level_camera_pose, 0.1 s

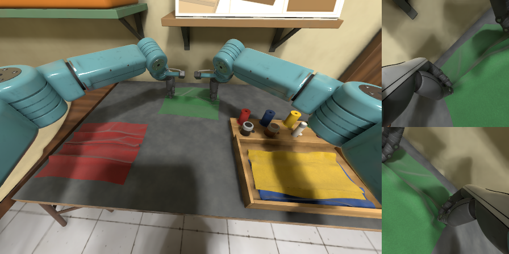R 97 323 492, 0 100 0, 7 0 100, 0, tips 16 40 124, 21 52 125, 4 52 124. L -89 323 510, 0 100 1, -7 1 -100, 0, tips 16 -40 124, 21 -54 125, 4 -53 124. Base. Head 4 46. Camera 352, 0 72 69, 100 0 0
R524581373500600500507500600000t500500500i500500500m500500500 L478581377500600501493501400000t500500500i500500500m500500500 B500500500 E500500

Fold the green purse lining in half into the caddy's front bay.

R524580373500600500507500600006t499494500i500506501m500507501 L478580377t501499500i500502499
